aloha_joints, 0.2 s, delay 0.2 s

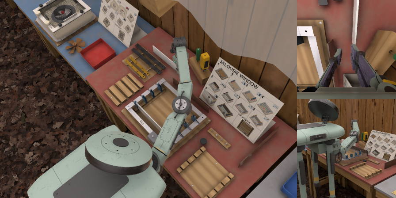R joints -12 106 -86 41 -82 104 -36, 788 368 103, 0 0 -100, 100 0 0, 24. Torso joints 584. Base. Camera 82 -444 1520, 25 47 -85, 77 -63 -12
[-0.211, 1.852, -1.510, 0.709, -1.431, 1.821, -0.623, 0.20, 0.584, 0.000, 0.000, 0.000]

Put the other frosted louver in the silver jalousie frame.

[-0.210, 1.853, -1.509, 0.712, -1.431, 1.821, -0.622, 0.20, 0.584, 0.012, 0.072, -0.001]
